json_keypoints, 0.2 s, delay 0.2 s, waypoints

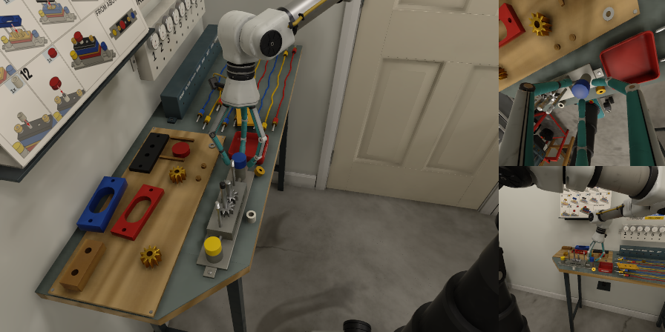R 481 -280 63, 0 25 -97, -83 -54 -14, 47, tips 0 -30 199, 26 15 199, -26 15 199. Base. Camera 314 303 663, 17 -67 -72, -98 -21 -3
{"arm": {"points": [480.9, -310.0, 179.3, 508.6, -261.9, 67.8, 453.2, -297.5, 58.5], "thumb": [0.0, -29.7, 199.3], "index": [25.5, 14.8, 199.3], "middle": [-25.7, 14.9, 199.2]}, "base": [0.0, 0.0, 0.000]}

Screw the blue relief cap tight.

{"arm": {"points": [481.4, -311.0, 179.8, 499.2, -274.3, 65.3, 463.3, -285.6, 62.4], "thumb": [0.0, -19.4, 197.5], "index": [14.2, 8.1, 196.9], "middle": [-14.7, 8.6, 196.7]}, "base": [0.0, -0.6, 0.001]}
